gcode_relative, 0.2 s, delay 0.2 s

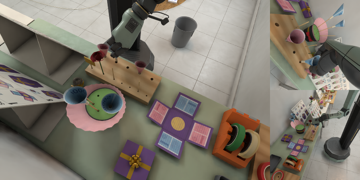R 513 54 884, -13 -52 -84, 97 -25 0, 20, tips 20 29 149, 20 84 150, 8 53 77, -13 50 69. Camera 944 165 1369, -46 -2 -89, -11 99 4

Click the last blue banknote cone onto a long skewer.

G91 G1 X24.7 Y3.2 Z33.5 A1.5 B0.3 C-0.4 S5.5
